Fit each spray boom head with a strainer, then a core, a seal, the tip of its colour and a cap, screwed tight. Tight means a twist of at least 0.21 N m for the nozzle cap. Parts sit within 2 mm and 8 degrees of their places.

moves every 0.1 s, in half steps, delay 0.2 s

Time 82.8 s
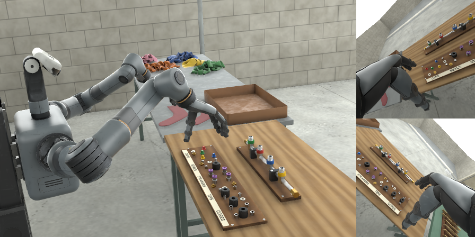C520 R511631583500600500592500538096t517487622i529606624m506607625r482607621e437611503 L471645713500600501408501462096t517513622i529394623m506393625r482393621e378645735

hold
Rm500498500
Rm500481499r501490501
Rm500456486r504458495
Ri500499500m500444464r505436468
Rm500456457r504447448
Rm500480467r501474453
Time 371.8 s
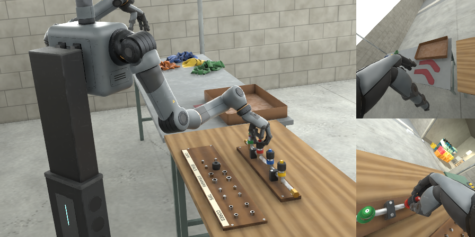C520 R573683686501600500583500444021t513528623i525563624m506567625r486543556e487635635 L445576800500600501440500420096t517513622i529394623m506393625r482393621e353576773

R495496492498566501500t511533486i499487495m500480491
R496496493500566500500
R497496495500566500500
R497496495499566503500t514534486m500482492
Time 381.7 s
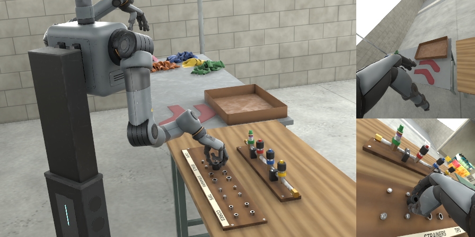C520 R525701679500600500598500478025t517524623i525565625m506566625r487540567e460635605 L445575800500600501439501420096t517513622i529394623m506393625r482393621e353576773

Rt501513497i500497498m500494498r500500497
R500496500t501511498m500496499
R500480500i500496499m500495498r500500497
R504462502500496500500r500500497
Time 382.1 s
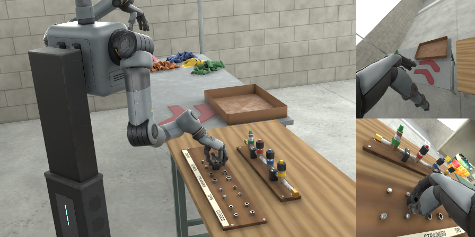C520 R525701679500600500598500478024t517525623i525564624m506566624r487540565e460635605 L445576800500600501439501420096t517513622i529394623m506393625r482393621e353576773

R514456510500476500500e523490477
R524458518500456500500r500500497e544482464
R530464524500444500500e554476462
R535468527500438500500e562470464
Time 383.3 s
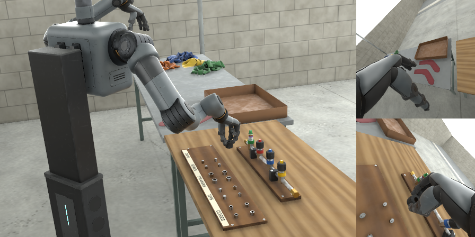C520 R541682692500600500569500572023t517526623i525564625m506566625r487542557e495615591 L445575800500600501439501420096t517513622i529394623m506393625r482393621e353576773

R536476526501438502500
R537476524501442502500
R536476522501444502500e558434553
R536476522498444501500e539470553
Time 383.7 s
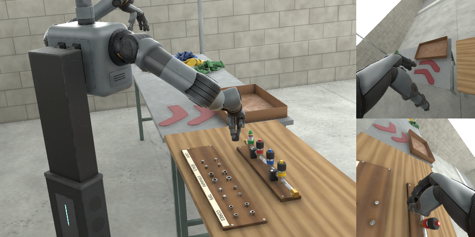C520 R548677698500600500527500596022t517525624i525564625m506565625r486543556e515596595 L445575800500600501439501420096t517513622i529394623m506393625r482393621e353577773

R534476526498440501500e526506557
R530476528501438502500e519524562
R531478530501436502500
R533482529501436502500t502516496
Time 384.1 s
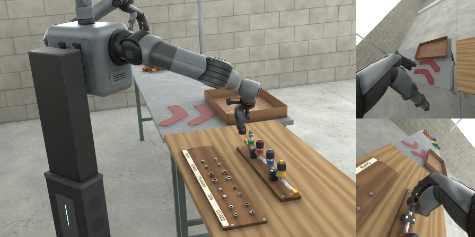C520 R556672703501600499484501599022t517525624i525563625m506565625r486543556e525588607 L445576800500600501439501420096t517513622i529394623m506393625r482393621e353576773

R528490525500442500500
R523500521500450500500
R516508513498464501500
R510514508497480499500
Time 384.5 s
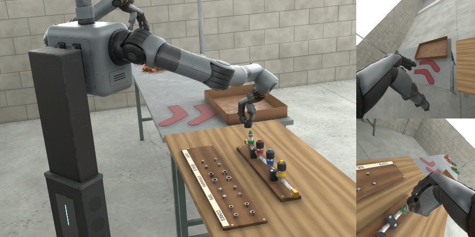C520 R563668709500600501441499580022t517525624i525564625m506565625r486543556e528594625 L445576800500600501439501420096t517513622i529394623m506393625r482393621e353576773

R506512501499492498500t501513496i500494498m500493497
R502506499t501511498i500496499m500494498
hold
R501500497
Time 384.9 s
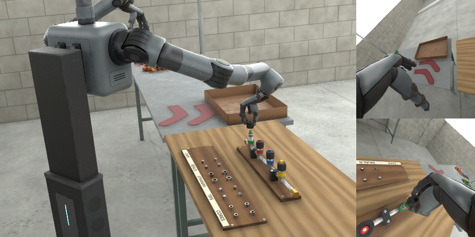C520 R565671711500600500427499568022t517525623i525564625m506565625r486543556e528596637 L445576800500600501439501420096t517513622i529394623m506393625r482393621e353576773

hold
R500500500
hold
hold
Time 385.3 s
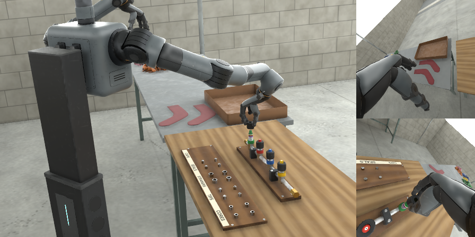C520 R566671711500600500427500568023t517525624i525564625m506566625r486543556e528596636 L445576800500600501439501420096t517513622i529394623m506393625r482393621e353576773

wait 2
R500508500
R500516500
R500520500
R500520500
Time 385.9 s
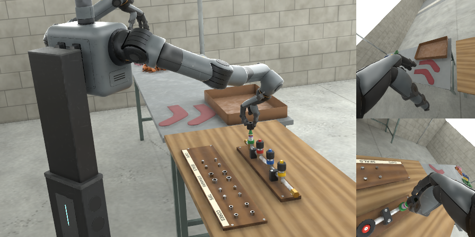C520 R566672711500600500427500568023t517525624i525564625m506566625r486543556e528596637 L445575800500600501439501420096t517513622i529394623m506393625r482393621e353576773

R500526500
R500530500
R499530498
R499526498
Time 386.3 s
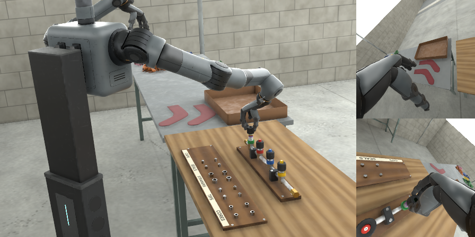C520 R566678711500600500427500568023t517525624i525564625m506566625r486543556e527598640 L445575800500600501439501420096t517513622i529394623m506393625r482393621e353576773

R500514500
hold
Rt501513497i500495499
Rt501515496i500494498m500493497
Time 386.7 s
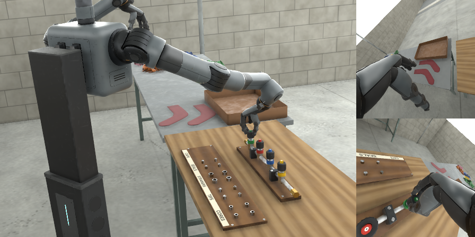C520 R566682711500600500427500568023t517525624i525564625m506565625r486543556e526600643 L445575800500600501439501420096t517513622i529394623m506393625r482393621e353576773

Rt501516496i500493498m500492497
hold
R500502500500508500500t502519495i499492498m500491497
R501502502499544498500t502521494m500490497
R501502502499582498500i499491497m500490496e500498397
R501502502502590499500
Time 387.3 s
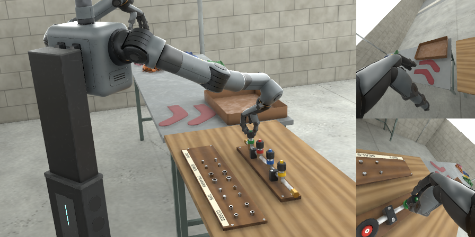C520 R566682711500600500432500573022t517525624i525563625m506565624r486543556e526600642 L445576800500600501439501420096t517513622i529394623m506393625r482393621e353576773

R501502502502584499500
R504502502502578499500
R502502503502574499500e484506450
R501502502502572499500e464542459
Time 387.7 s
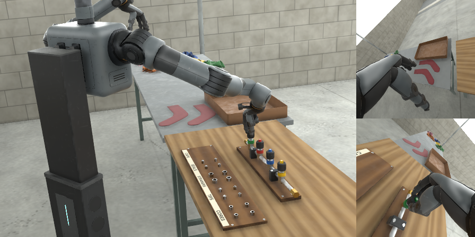C520 R565682711500600499489501599022t517526624i525563624m506565624r486543556e525599622 L445575800500600501439501420096t517513622i529394623m506393625r482393621e353577773

R501502502502572499500
R501502502502580499500
R502502503502588499500
R504502502501598497500
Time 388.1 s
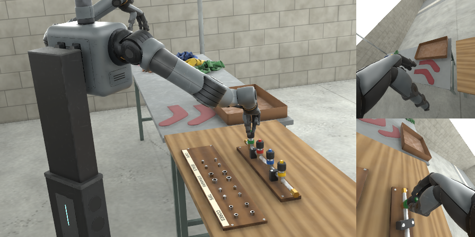C520 R566682712500600499543501590022t517526624i525563624m506565624r486543556e519605614 L445575800500600501439501420096t517513622i529394623m506393625r482393621e353576773

R504502502501606497500
R503502501501610497500
R504502499499612498500
R504502499499612498500
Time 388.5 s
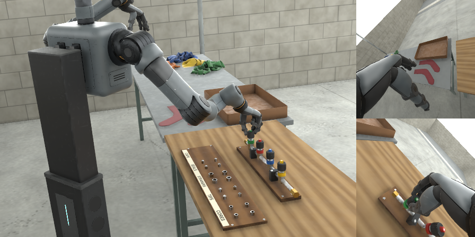C520 R566682712499600500593500536022t517526623i525563624m506565624r486543556e506622619 L445575800500600501439501420096t517513622i529394623m506393625r482393621e353576773

R503500498499612498500e482510615
R503500498499610498500
R503500498497610499500
R502500496497610499500
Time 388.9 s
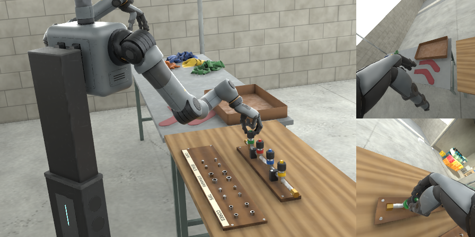C520 R567682712500600501589501455022t517526623i525563624m506565624r486543556e499629642 L445576800500600501439501420096t517513622i529394623m506393625r482393621e353576773

R502500496499608498500t503520494i500493498
R499498498498578501500t501510498i500496499m500495499
R497498499498534501500t501500500i500501500m500499500
Rt500499500m500501500
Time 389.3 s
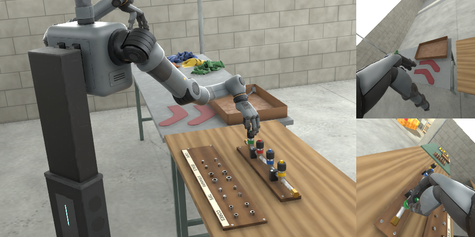C520 R568682712500600500530500405022t516526623i525563624m506566624r486543556e499620668 L445576800500600501439501420096t517513622i529394623m506393625r482393621e353577773

Rt500498500i500501500
Rt500498500i500502500m500502500
Rt500497500i500503500m500503500
R500500500t500493500i501510500m500507500r500499504
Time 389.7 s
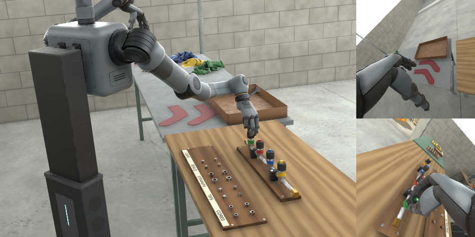C520 R568682712500600500523500403026t516523624i525565625m506567625r486543556e500616673 L445575800500600501439501420096t517513622i529394623m506393625r482393621e353577773

Rt500495500i501511500r500498506
Rt500498500i501507500r500497507
Ri500502500r500499506
Ri500499500r500500505
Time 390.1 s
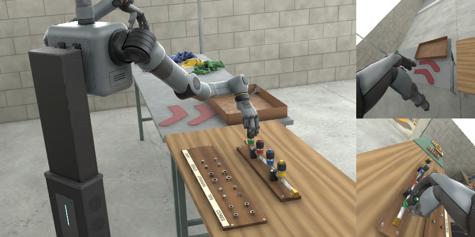C520 R567682712500600500523500403040t516518624i526575625m506574625r487541561e500616673 L445576800500600501439501420096t517513622i529394623m506393625r482393621e353577773

hold
hold
R500500500500456500500
R500502500500410500500e484570396
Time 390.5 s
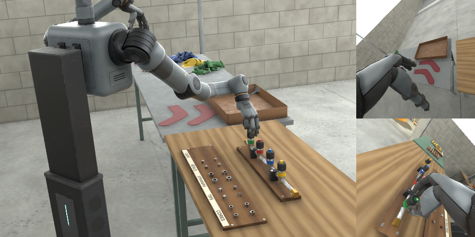C520 R567682712500600500523500403039t516519624i526575625m506575625r487540566e500616673 L445576800500600501439501420096t517513622i529394623m506393625r482393621e353577773

R496502498500392500500
R493500497501388502500
R494500499501388502500e505522372 L501498497
R497502502500388500500
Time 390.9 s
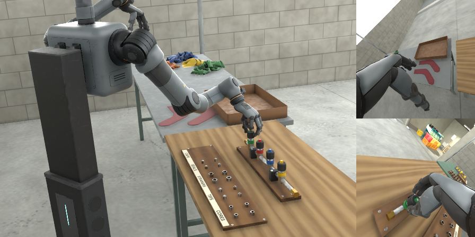C520 R567682712500600500577500436039t516519624i526575625m506575625r487540567e498626656 L445576800500600501439501420096t517513622i529394623m506393625r482393621e353577773

R497502502500388500500
R496500501501388502500e531470394
R497500499501388502500
R499498498501390502500
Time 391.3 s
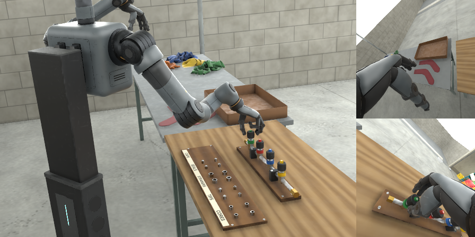C520 R566682712500600499599500515039t516519624i526575625m506575625r487540567e500628630 L445576800500600501439501420096t517513622i529394623m506393625r482393621e353576773

R499498498501398502500e563424449
R500498500501406502500
R502498499502414503500
R503498498501424502500
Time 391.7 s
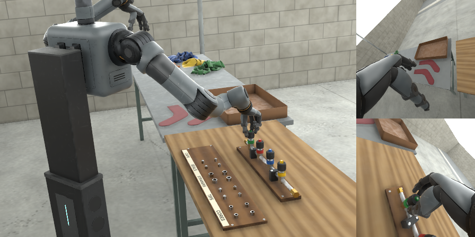C520 R566683712501600499558501582039t516519624i526575625m506575625r487540567e512615614 L445575800500600501439501420096t517513622i529394623m506393625r482393621e353577773

R505496497501430502500 L498500501
R505496497501428502500t500505500i500495500m500494500
R502496499501422502500
R499496503499418503500t500505500i500495500
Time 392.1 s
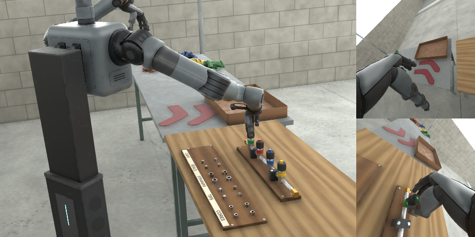C520 R566683711501600499503501600039t516519624i526575625m506575625r487540567e523600616 L445575800500600501439501420096t517513622i529394623m506393625r482393621e353577773

R502496503499410503500t500505500i500495500m500494500
R501498502499402503500t500504500i500495500m500494500
R497498502499428503500t500504500i500495500m500499500
Rt500502499i500498499m500498499
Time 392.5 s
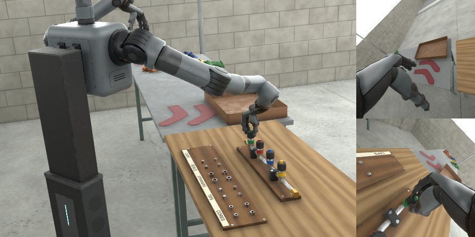C520 R567682711501600500442500581026t516525624i525569625m506568625r487540567e526601632 L445575800500600501439501420096t517513622i529394623m506393625r482393621e353577773

R496498498500498500500t501511497i500497499m500496498r500500498
R499498496500506500500t502520495i500493498m500491497r500500497
R502500499500538500500t503523493i499492498m500490496
R501500502499578498500t503521494r500500497
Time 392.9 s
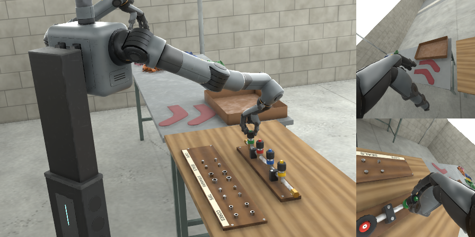C520 R566682711500600500426500567024t516525623i525566624m506566625r487540566e525601644 L445576800500600501439501420096t517513622i529394623m506393625r482393621e353577773

R499498498499592498500t503521494i499490498m500489496r500500497 L500500500
R500498500502588499500 L499500498
R500500500502582499500i499490497r500500497
R498500501502578499500e483504444
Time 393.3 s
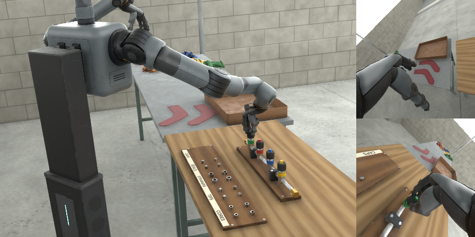C520 R566682711500600499471501596022t516527623i525566625m506566625r487541562e525602627 L445575800500600501439501420096t517513622i529394623m506393625r482393621e353577773

R498500504502574499500e463540458
R498500504502576499500r500501497
R498500504502584499500e440576489
R499500503501590497500
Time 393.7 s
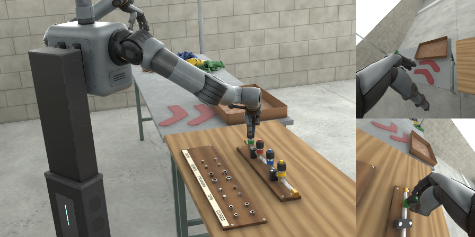C520 R566682711500600499529501596022t516527623i525566624m506565625r487541559e520604615 L445576800500600501439501420096t517513622i529394623m506393625r482393621e353576773

R499500503501596497500
R499500503501604497500r500501499
R501500502499610498500
R501500502499612498500e463538596
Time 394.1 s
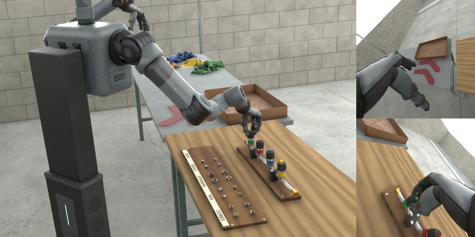C520 R566682712499600500584500555022t515527623i525566624m506565625r487542557e507621616 L445575800500600501439501420096t517513622i529394623m506393625r482393621e353577773

R501500502499612498500
R503498501499612498500
R503498501497610499500
R503498501497610499500
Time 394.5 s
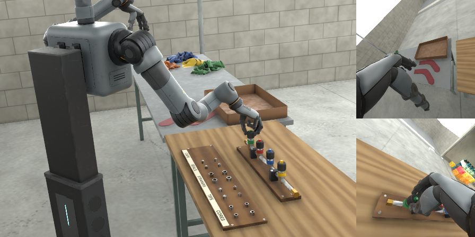C520 R567682712500600501597501474022t515527623i525566624m506565625r486542556e498630636 L445575800500600501439501420096t517513622i529394623m506393625r482393621e353576773

R504498499497610499500 L503500501
R504498499497606499500t505521494i499492498e528428616
R502498499497578499500t503510498i500497499m500495498
R502496499500536500500t501500500i500501500m500499500
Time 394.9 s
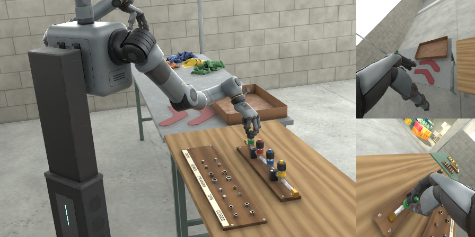C520 R567683712500600500546501411022t515527623i525565624m506565625r486542556e497624663 L445576800500600501440501420096t517513622i529394623m506393625r482393621e353576773

R502498499500508500500t500499500i500501500m500501500
Rt500498500i500502500m500501500
R500498500t501499500i500502500m500502500
Rt501498500i500504500m500503500
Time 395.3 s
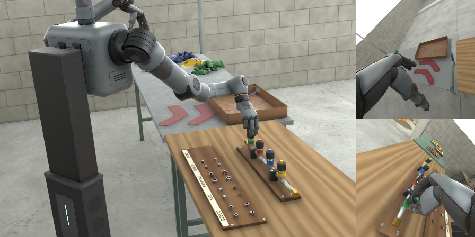C520 R567682711500600500523500403026t515524624i525566624m506567625r486542556e500616673 L445576800500600501439501420096t517513622i529394623m506393625r482393621e353577773

R499500503t501494499i501506500m500508499r500499504 L500500500
Rt501495499m500507499r500499505
Rt501497500r500499505
Ri500502500m500501500r500499506
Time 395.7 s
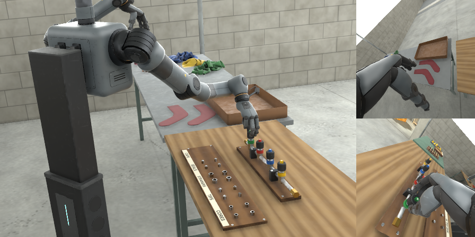C520 R567682712500600500523500403035t515520623i526571624m506572625r487542558e500616673 L445576800500600501439501420096t517513622i529394623m506393625r482393621e353577773

Rr500499505
Rr500499504
Rr500500502
hold
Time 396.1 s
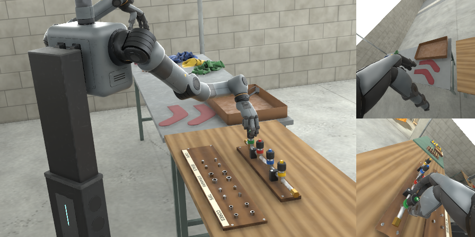C520 R567682712500600500523500403039t516518624i526574624m506575624r487540565e500616673 L445575800500600501439501420096t517513622i529394623m506393625r482393621e353577773

Rr500500501
hold
hold
R499500498
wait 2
R500498500500494500500
R500500500500456500500
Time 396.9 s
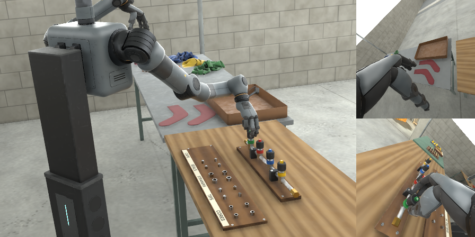C520 R567682712500600500523500403039t516519624i526574624m506575624r487540567e500616673 L445576800500600501439501420096t517513622i529394623m506393625r482393621e353577773

R500500500500414500500
R496500498500394500500e488560379
R497500495500390500500
R496502498501390502500
